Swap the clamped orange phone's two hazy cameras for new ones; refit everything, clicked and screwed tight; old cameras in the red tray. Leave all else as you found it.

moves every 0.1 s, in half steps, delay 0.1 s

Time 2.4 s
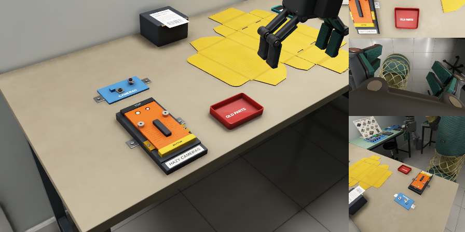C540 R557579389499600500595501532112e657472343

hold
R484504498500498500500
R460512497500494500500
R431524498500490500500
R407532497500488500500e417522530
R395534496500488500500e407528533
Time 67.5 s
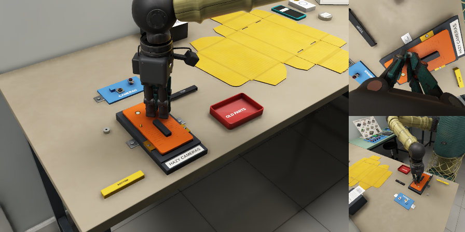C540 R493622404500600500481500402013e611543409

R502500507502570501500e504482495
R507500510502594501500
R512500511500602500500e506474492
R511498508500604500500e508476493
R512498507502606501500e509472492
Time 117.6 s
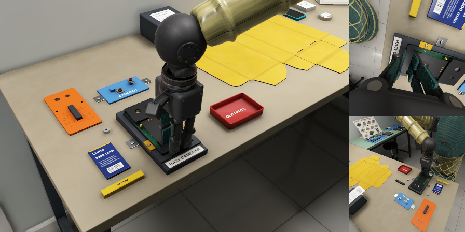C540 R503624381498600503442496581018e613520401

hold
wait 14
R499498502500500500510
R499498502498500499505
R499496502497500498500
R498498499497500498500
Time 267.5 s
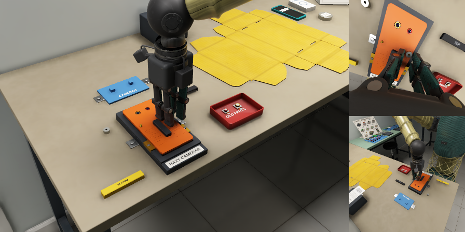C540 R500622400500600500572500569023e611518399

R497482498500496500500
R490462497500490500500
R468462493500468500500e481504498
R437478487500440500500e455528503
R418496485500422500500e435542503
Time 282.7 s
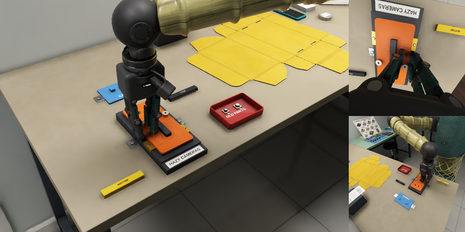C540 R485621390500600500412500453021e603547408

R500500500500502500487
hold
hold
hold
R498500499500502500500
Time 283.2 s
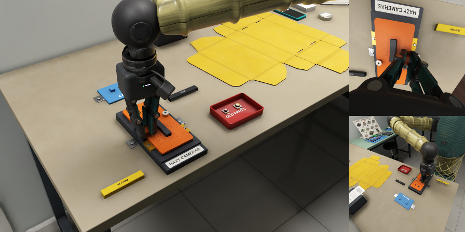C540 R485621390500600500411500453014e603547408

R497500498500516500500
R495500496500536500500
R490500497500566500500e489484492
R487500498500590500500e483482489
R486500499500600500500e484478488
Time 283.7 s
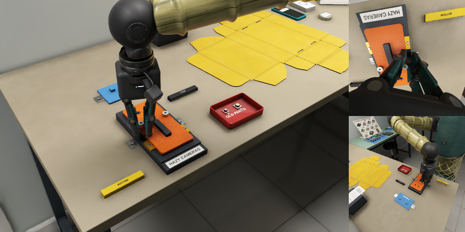C540 R484621389500600500401500490014e602544407

R486500502500600500500e484478488
R486500505500600500500e485474486
R487500508502602501500e485474486
R490500510502602501500e487478488
R492500511502600501500e488474486
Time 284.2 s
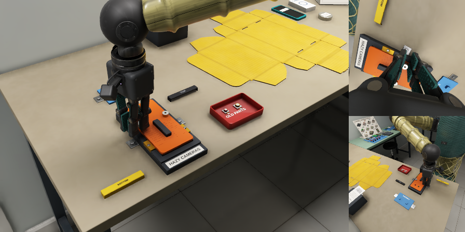C540 R480621391500600499435501576014e597538404

R495500514502600501500e491470486
R498500513502602501500e492468484
R500500513502602501500e495468484
R503500512501600498500e495468484
R506500512501602498500e493466482
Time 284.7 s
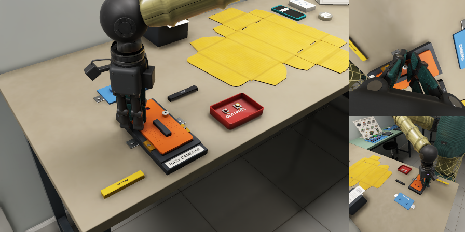C540 R479621395499600499526501597014e595530400

R507500510501594498500e496466482
R505500506501558498500
hold
hold
R500500500500500500500
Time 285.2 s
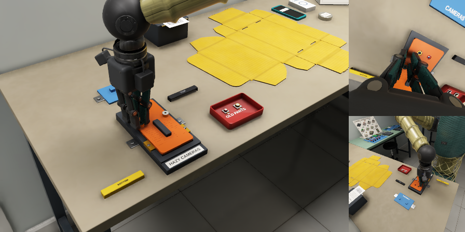C540 R480621397500600500572500569014e594524396

R500500500500498500510
R500500497500482500507
R496500495500462500500
R494500491500434500500e502526514
R494500488500412500500e505536519
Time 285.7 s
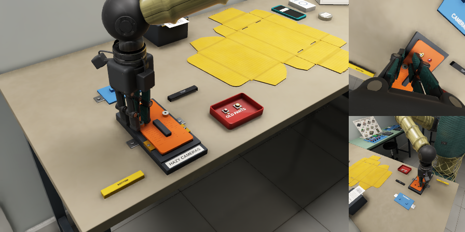C540 R480621396500600500557500582021e594525397

R497500488500402500500e505532516
R496500485500400500500e506530515
R499498484500398500500e506530515
R504500485500398500500e508530516
R507500488500400500500e511528516
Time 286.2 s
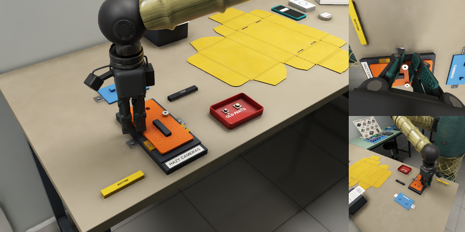C540 R479621392500600500466500594021e595534401

R510500487498398499500e512528514
R511500488498398499500e513526512
R512500494500400500500e515524514
R515500496500400500500e515524514
R514500498500398500500e516522512
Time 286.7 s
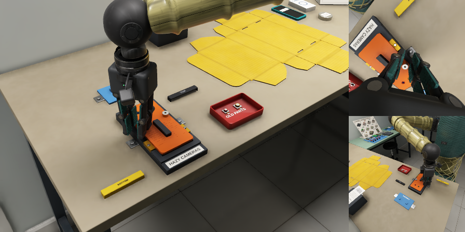C540 R482621390500600500406500535021e599541405

R513502500500398500500e516526512
R512500501498406499500e514524511
R509500502498442499500e508514506
R503500500500480500500
hold
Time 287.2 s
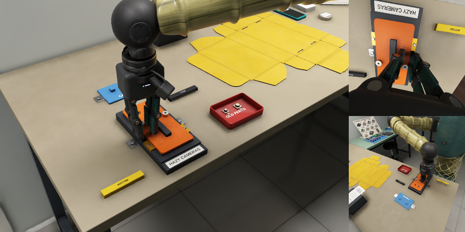C540 R485622390500600500412500453021e603547408

hold
R500500500500500500488
hold
hold
hold
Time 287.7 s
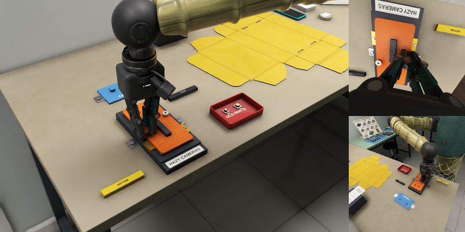C540 R485622390500600500412500453014e603547408

R498498499500504500500
R497498498500518500495
R494498498500536500500e492494497
R490498497500566500500
R487500498500590500500e487480490
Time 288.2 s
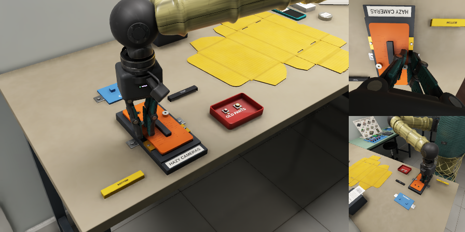C540 R485622390500600500406500466013e602546408

R484500501502598501500e486480489
R485500504502600501500e482476487
R486498505502602501500e485474486
R488498509502602501500e487476488
R490498510500602500500e488474486
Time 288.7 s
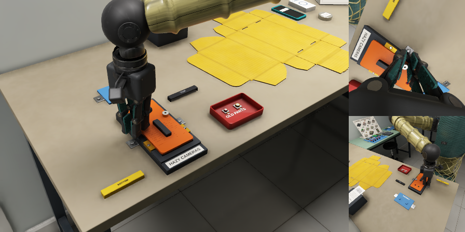C540 R481622390500600500422500562013e598540405

R493500512500600500500e488472486
R495500514503600500500e489470484
R498500513503602500500e492468484
R502500514501602498500e494470485
R505500514501602498500e495468484
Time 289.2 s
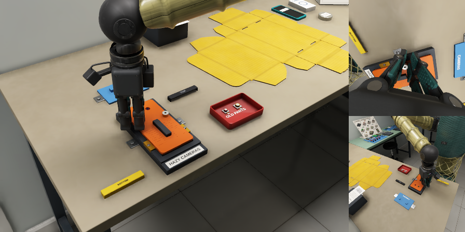C540 R479622394499600499507501600013e595532401

R508498513501602498500e496464482
R507498510501592498500e496466482
R506498505501558498500
hold
hold
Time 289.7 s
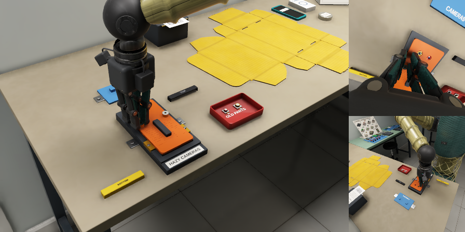C540 R480622397500600500573501569013e594525397

hold
R500498497500482500510
R496498495500460500508
R494498491500432500500e502526514
R494500488500410500500e504536518
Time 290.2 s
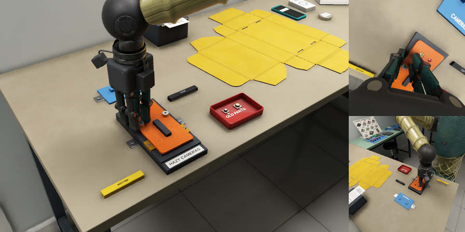C540 R480621396500600500557500582021e594525397

R497502488500400500500e505534516
R499500484500398500500e505532516
R501498483500400500500e508530516
R504502485500400500500e506530515
R507502488500398500500e509528514
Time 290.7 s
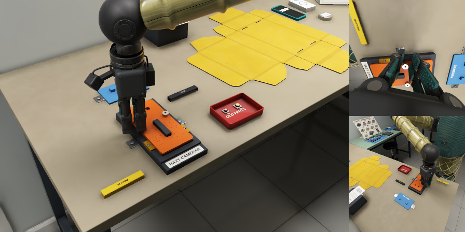C540 R479621392500600500467500594021e596534402

R510500487498398499500e510526513
R510498490500398500500e515526514
R510500493500400500500e515526514
R515500496500400500500e515524514
R515500496498398499500e516524512
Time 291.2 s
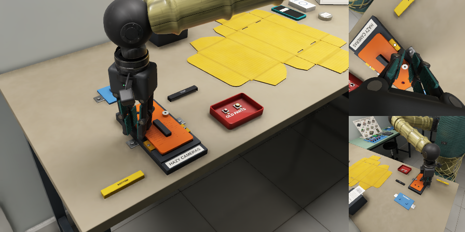C540 R482621390500600500403500526021e599541406

R514500501500398500500e514524511
R510500503500406500500e514522511
R509500502500442500500e508512506
Re502502501
hold
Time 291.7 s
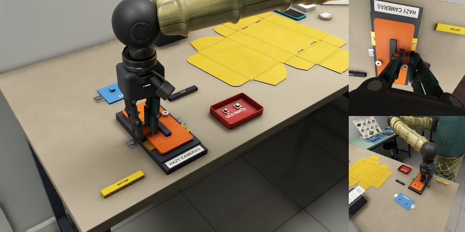C540 R486622390500600500412500453021e603547408

R498498499500500500500
hold
R500500500500500500487
hold
hold
hold
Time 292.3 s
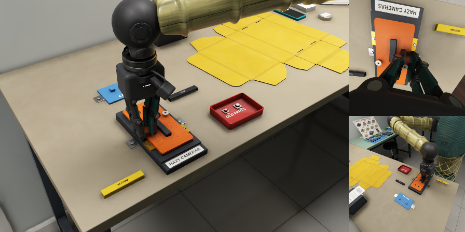C540 R485622390500600500412500453014e603547408

R498500499500504500500
R497500498500518500500
R494500498500536500500e492496497
R490500497500564500500
R487500498500590500500e484484491
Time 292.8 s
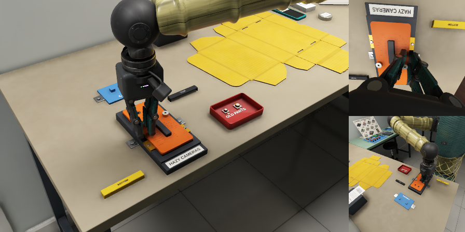C540 R485622390500600500406500466014e602546408

R484500501500600500500e486480489
R485500504500600500500e482476487
R486500505502602501500e487476488
R488500509502602501500e487476488
R490500510500602500500e488474486
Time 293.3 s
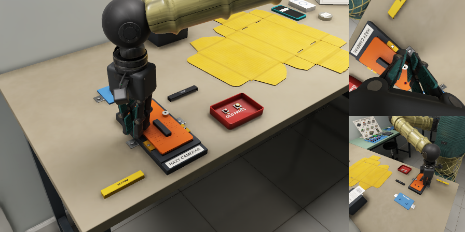C540 R481622390500600499411501546014e598540405

R493500512500600500500e492472487
R495500514503600500500e491472486
R498500513503602500500e491470486
R502500514503602500500e494468485
R505500514500600500500e495466484
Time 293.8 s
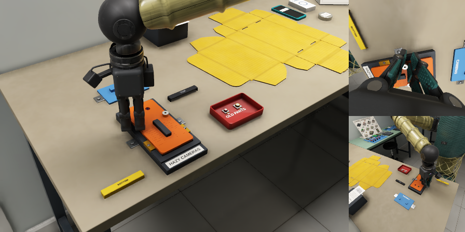C540 R479622393500600499487501599014e595533401

R506500512500600500500e496466482
R507500510501594498500e496466482
R505500506501558498500e497478488
R502498501501520498500e499492494
hold
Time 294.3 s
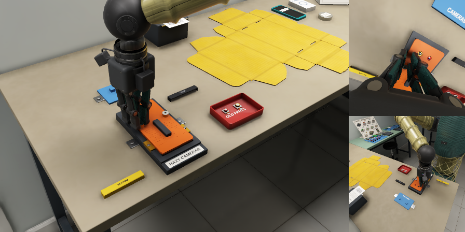C540 R480622397499600499572501570014e595525397

hold
R500498497500482500510
R496498495500462500507
R494500491500434500500e500524513
R494502488500410500500e502532517
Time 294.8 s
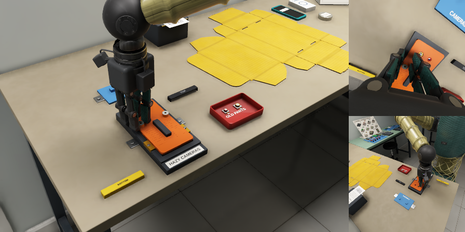C540 R480621396499600500562501578021e595526397

R497500488500400500500e502534517
R499500484500400500500e504532515
R501500483500400500500e506530515
R504500485500398500500e508526513
R507498488500398500500e512526514
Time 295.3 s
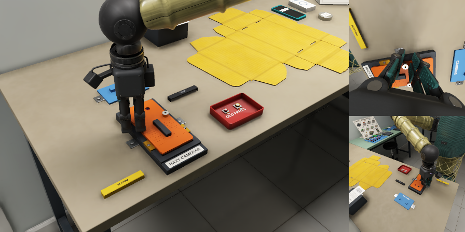C540 R479622393500600499485500599021e596534402

R508500489500400500500e512528514
R510500490500400500500e510526513
R512500491500398500500e515526514
R515500496500398500500e515526514
R514500498498398499500e516524512
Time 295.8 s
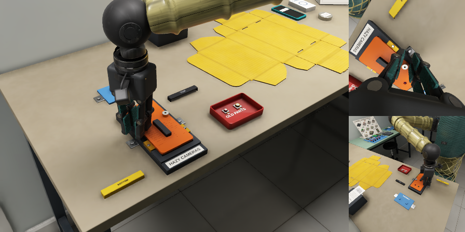C540 R482621390500600500406500535021e599542406

R514500501498400499500e514522511
R513500502500406500500e514522511
R509500502500442500500e510514507
R503500500500480500500
R498500499
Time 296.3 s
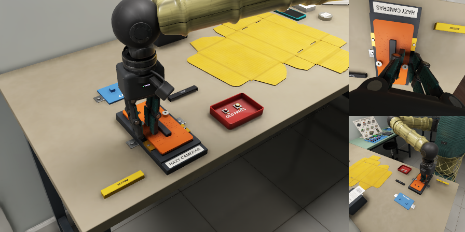C540 R486621390500600500411500454021e603547408

hold
R500500500500500500488
hold
hold
hold
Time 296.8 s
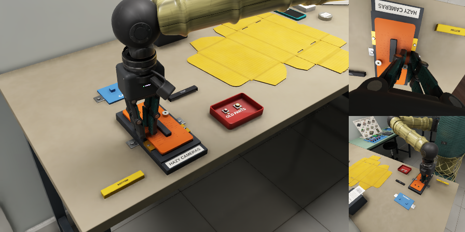C540 R485622390500600500412500453014e603547409

R498500499500504500500
R497500498500518500495
R495500496500538500500e494492495
R490500497500566500500e488488493
R487500498500588500500e484482491
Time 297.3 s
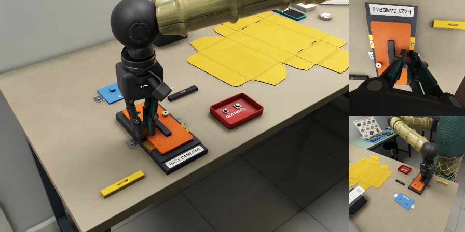C540 R485622390500600500406500467014e602546408

R484498501500598500500e484478488
R485498504502600501500e487476488
R486500505502602501500e484478488
R488498509502602501500e485474486
R490498510502602501500e488472486
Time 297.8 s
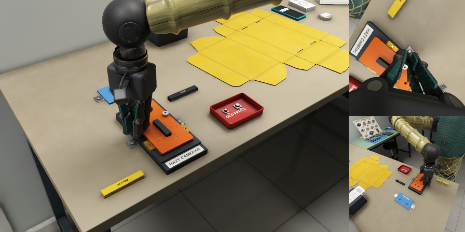C540 R481622390500600499416500554013e598540405

R493500512501602498500e488472486
R495500514501600498500e489470484
R498500513503600500500e494470485
R502498514503602500500e495470486
R505498514500602500500e496466485
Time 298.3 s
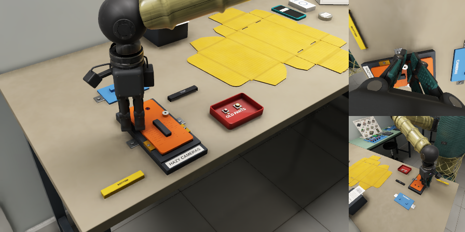C540 R479622393500600499497501600013e595533401

R506498512500600500500e496464482
R507498510501594498500e496466482
R506498505501558498500e497478488
R502498501501520498500e499490494
hold
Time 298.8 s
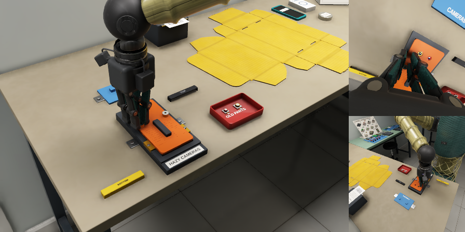C540 R480622397499600499570501571013e595525397

hold
R500498497500482500510
R496498495500460500508
R494498491500432500500e500526513
R494500488500410500500e502534517
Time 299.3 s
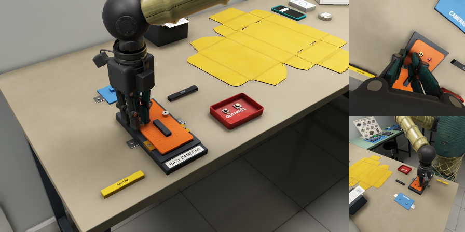C540 R480621396499600500562501578024e595526398

R495502486500402500500e504532515
R499500484500400500500e504532515
R502500484500398500500e505534516
R505500486500398500500e509528514
R507500488500398500500e510524513
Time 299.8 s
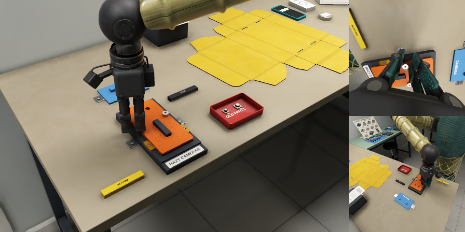C540 R479621393500600500485500599021e596535402

R508500486500398500500e510526513
R510500490500400500500e510526513
R512500494498400499500e513524512
R514500495500398500500e513524512
R514500495500398500500e518526513
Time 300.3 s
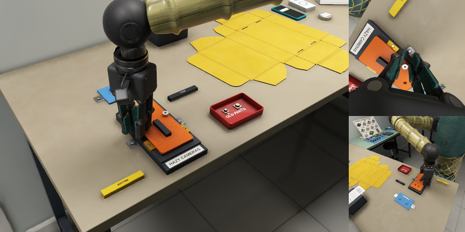C540 R482621390500600500406500535021e599542406

R514500501500400500500e516526512
R512500504500406500500e513520510
R509500502500442500500e508512506
R503500500500480500500e503504502
hold
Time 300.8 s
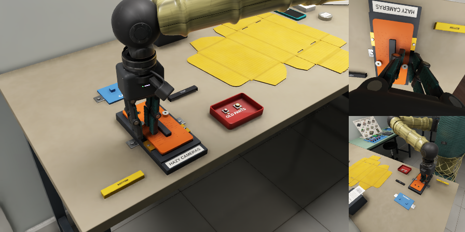C540 R485622390500600500411500454021e603547409

hold
R500500500501500498487
hold
hold
hold
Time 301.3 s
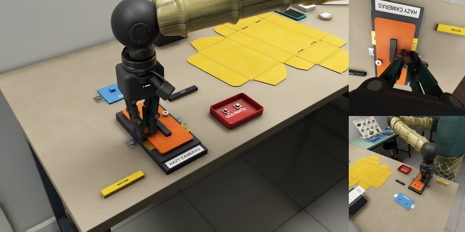C540 R485622390500600500412500453014e603547408

R500498497499504502500
R497498498499518502500
R495498496500536500504e492496497
R491498496500566500500
R487498498500590500500e486478489
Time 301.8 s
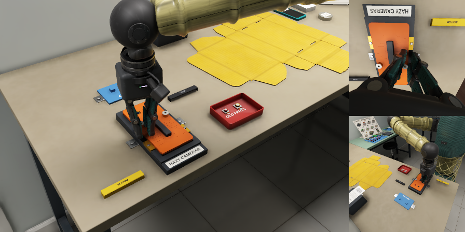C540 R485622390500600500404500472014e602546408

R486498499500598500500e481480488
R486498502500600500500e486480489
R486498505502602501500e484478488
R487500508502602501500e487476488
R490500510502602501500e488472486
